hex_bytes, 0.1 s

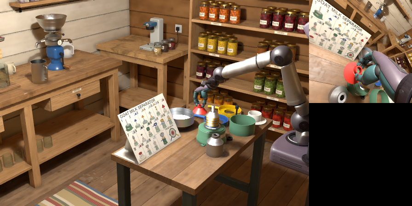R 261 878 2048, 0 100 0, -67 0 74, 23, tips 15 28 124, 24 66 125, 6 66 125, -10 43 56, -22 42 51. Base. Camera 1178, 0 39 92, 100 0 0

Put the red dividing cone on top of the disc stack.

6B08767FD7F67FC87FEB8800800800800800800800800800800800800800800800800800800
